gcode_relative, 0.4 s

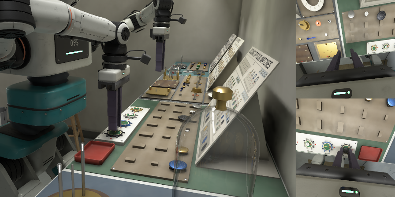R 359 -134 37, 0 0 -100, 8 -100 0, 21. L 370 291 143, 0 0 -100, 9 -100 0, 40. Base. Camera 675 -837 332, -29 92 -27, 95 31 4

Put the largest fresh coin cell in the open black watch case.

T1 G91 G1 X0.4 Y-0.2 Z-2.8 A0.0 B0.0 C0.0 S11.5
